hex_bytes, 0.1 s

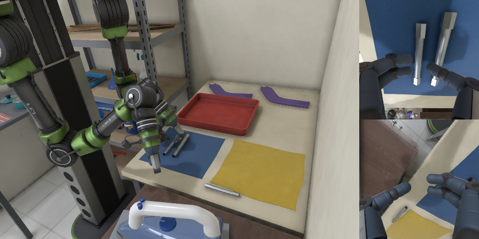R -135 536 578, -1 100 0, -24 0 97, 25, tips 0 -22 129, 12 20 131, -12 20 131. L -99 589 782, 4 100 -2, 89 -4 -46, 22, tips 0 20 129, 12 -19 130, -12 -19 131. Base. Camera 592, -6 53 85, 99 11 0

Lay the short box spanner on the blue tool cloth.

6DE78E82580F8088E1CBF8008008008008008008008008008BB8017A68037F764FD1E800800800800800800800800800800800800
